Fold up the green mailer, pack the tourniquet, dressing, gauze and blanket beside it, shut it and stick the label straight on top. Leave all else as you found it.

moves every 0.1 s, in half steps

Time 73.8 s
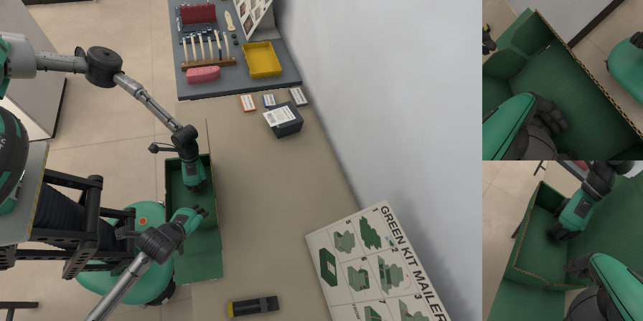C559 R466679294506599488523510597096t515488623i521605624m504607625r487607622l472604602e411625209 L461702350496593536485464592031t515478624i521433624m504431624r487428621l472426609e400624404

R484498461503538510500 Li500488503
R483500460502538509500 Li500487502m500495502
R482500458503538507500 Li500486502m500495502
R480502459505538503500
R476502460506540501500 Li500485502m500494502
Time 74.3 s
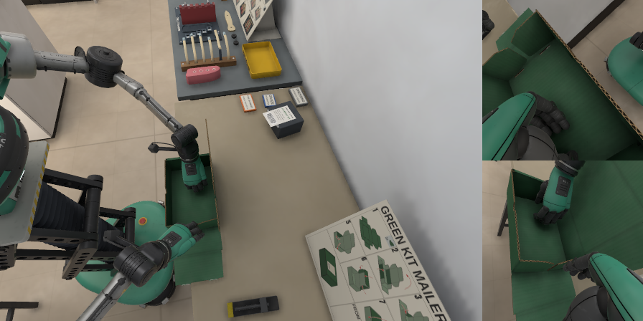C559 R461679283496600492554509584096t515488623i521605624m504607625r487607622l472604602e403618199 L461702350495593536485464592032t515478624i521433625m504430625r487428621l472426609e400624404

R473506460507540497500 Li500484502
R465512456509538492500
R455518454511534488500 Li500483502
R451522455510532487500 Li500482502
R449528459510528487500 Li500482501
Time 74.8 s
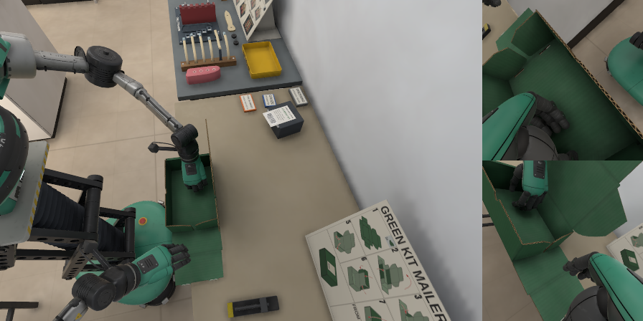C559 R452682273501600500576499565096t515488623i521605624m504606625r487607622l472604602e393600189 L461702350496593536485464592032t515478624i521432625m504429625r487428621l472426609e400624404

R448532465512526486500 Li500481501
R446536469512524486500 Li500481501
R448540470510524484500 Li500481501m500495502
R449552469512524480500 Li500480501
R453564474514522473500 L498520507504498502500
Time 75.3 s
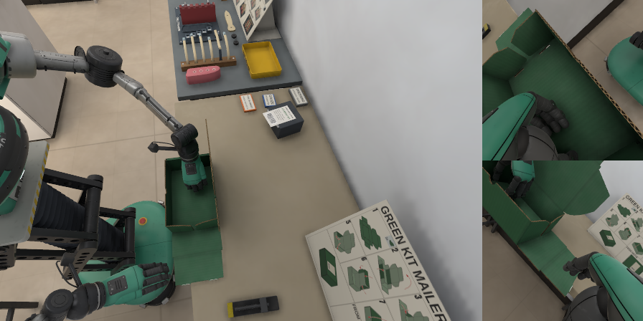C559 R437692263517598508588481543096t515488623i521605624m504606625r487607622l472604602e391593187 L461702350496593536485464592033t515478624i521431625m504428625r487428621l472426609e400624404

R467570485515518467500 Li500480502
R485572494514512466500
R500568500512506464500e436598526 Li500479502
R508564501513504462500e448592534
R513558503514502463500 Li500478501m499496502
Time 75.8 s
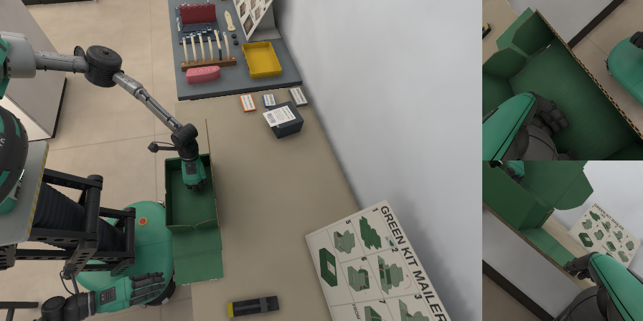C559 R433707262544588516583453531096t515488623i521605624m504606625r487607622l472604602e376617192 L461702350495593536484464592034t515478624i521430625m504428625r487428621l472426609e400624404

R514558504514502463500 Lm499497502
R519556505514500463500
R519550508514500466500 Li500477501
R514530504508500481500
R513512503502500493500 Lm500497502
